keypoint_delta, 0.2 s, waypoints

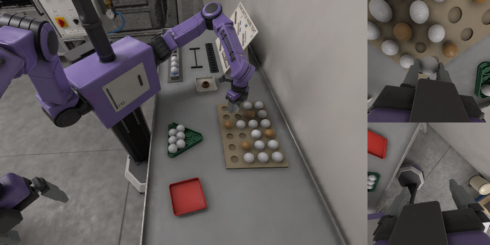R -340 399 67, 0 100 0, -67 0 -75, 94. L 203 652 573, 0 100 -1, -80 0 -60, 41. Base. Camera 1623, -5 80 60, 100 7 0

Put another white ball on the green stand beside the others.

R500500500 L437493489507500507491500496 B501500500
